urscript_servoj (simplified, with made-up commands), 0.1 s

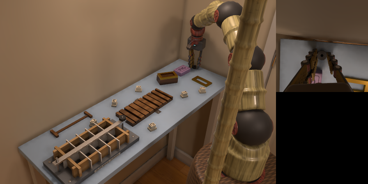R joints 21 40 19 60 -7 54 44, 746 -307 27, 8 -13 -99, -88 -47 -1, 28. Torso joints 138. Camera -440 662 834, 74 -37 -56, -44 -90 2
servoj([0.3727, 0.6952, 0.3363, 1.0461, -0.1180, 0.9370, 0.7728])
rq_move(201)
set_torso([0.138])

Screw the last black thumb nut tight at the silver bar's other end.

servoj([0.3697, 0.6714, 0.3285, 1.0539, -0.1207, 0.9589, 0.7703])
rq_move(254)
